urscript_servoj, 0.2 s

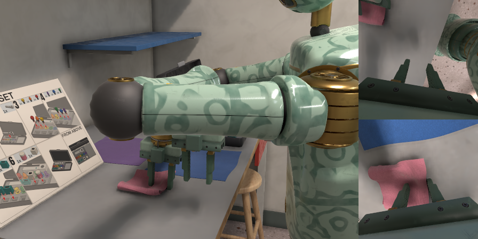R joints 90 20 -91 99 -140 104 -43, 493 -46 14, 7 0 -100, -100 0 -7, 44. L joints 106 27 -94 131 122 -105 47, 354 73 102, 1 1 -100, -100 0 -1, 42. Torso joints 221. Base. Camera 135 863 469, 30 -91 -27, -95 -31 -1
servoj([1.5673, 0.3549, -1.5874, 1.7280, -2.4407, 1.8067, -0.7503]) # right
rq_move(154) # right
servoj([1.8471, 0.4724, -1.6417, 2.2865, 2.1378, -1.8310, 0.8161]) # left
rq_move(158) # left
set_torso([0.221])
set_base([0.000, 0.000, 0.0000])

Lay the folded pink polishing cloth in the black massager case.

servoj([1.5683, 0.3501, -1.5950, 1.7174, -2.4559, 1.7989, -0.7490]) # right
rq_move(170) # right
servoj([1.8476, 0.4724, -1.6410, 2.2843, 2.1392, -1.8315, 0.8140]) # left
